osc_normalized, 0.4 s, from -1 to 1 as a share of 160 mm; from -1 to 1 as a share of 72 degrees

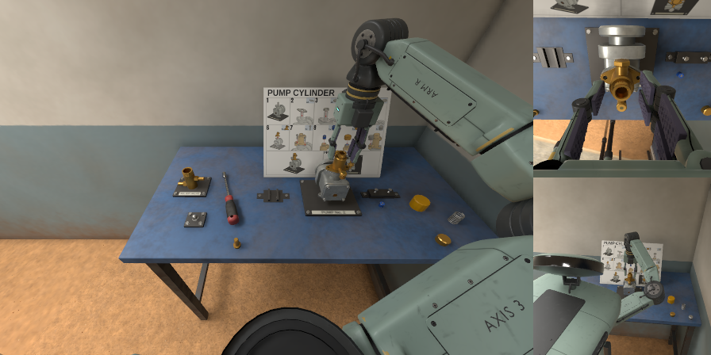R 704 -43 182, 0 0 -100, 30 -96 0, 45. Base. Camera 235 24 494, 70 21 -69, 29 -96 0

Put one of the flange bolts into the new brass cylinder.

[0.061, -0.272, 0.106, -0.067, -0.186, 0.202, 0.64, 0.000, 0.000, 0.000]
